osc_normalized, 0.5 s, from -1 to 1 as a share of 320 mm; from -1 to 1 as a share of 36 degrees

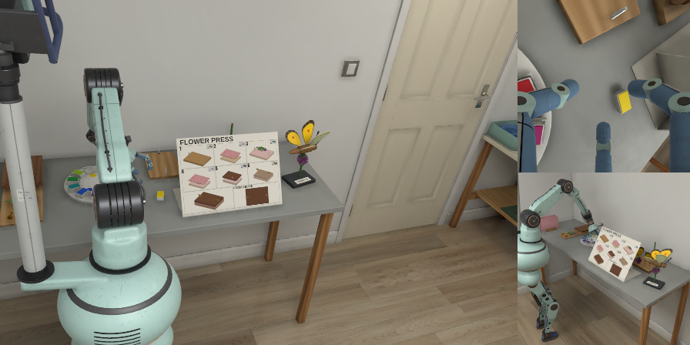R 551 -40 84, 16 -57 -81, -73 -62 29, 61, tips 0 -39 147, 33 19 146, -33 19 147. Base. Camera -1009 -97 1113, 81 -22 -54, -19 -98 12

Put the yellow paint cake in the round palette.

[-0.083, -0.205, -0.066, -0.015, -0.003, -0.210, 0.14, 0.000, 0.000, 0.000, 0.000, 0.000, 0.000, 0.000, 0.000, 0.000, 0.000, 0.000, 0.000]
